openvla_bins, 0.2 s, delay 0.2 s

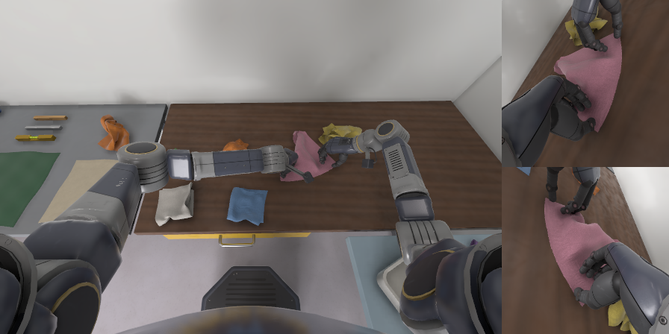R 300 -17 788, 0 54 84, -88 -41 26, 26, tips 15 26 124, 21 67 125, 4 67 125, -13 68 122, -28 70 109. L 130 20 758, 0 54 84, -55 70 -45, 19, tips 16 -31 123, 21 -65 125, 4 -67 125, -12 -64 122, -28 -65 109. Base. Head 0 57. Camera 1471, 0 -54 -84

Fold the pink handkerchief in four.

128 128 128 128 128 128 73 128 128 128 128 128 128 128 128 128 128 128 128 128 128 128 130 128 129 128 128 128 68 128 128 128 128 128 128 128 128 128 128 128 128 128 128 128 128 128 128 128 128
